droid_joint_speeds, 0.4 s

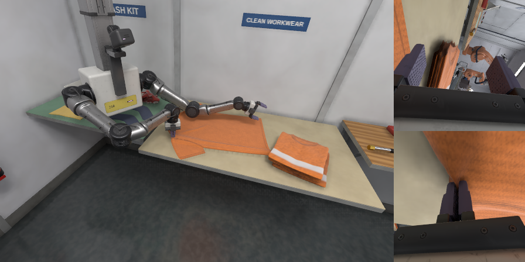R joints 74 -7 -85 90 74 -97 -51, 392 168 832, 0 0 -100, 54 84 0, 4. L joints 51 28 24 55 -8 -39 94, 688 717 928, 72 61 -31, 24 20 95, 94. Torso joints 217. Base. Camera 1191 -449 1555, -57 60 -57, 70 71 5

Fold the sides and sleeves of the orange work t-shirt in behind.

[0.01, -0.10, -0.02, -0.09, 0.00, 0.02, -0.16, 1.00, -0.01, 0.00, 0.00, 0.01, 0.00, -0.01, 0.00, 0.00, 0.000, -0.015, 0.027, -0.170]
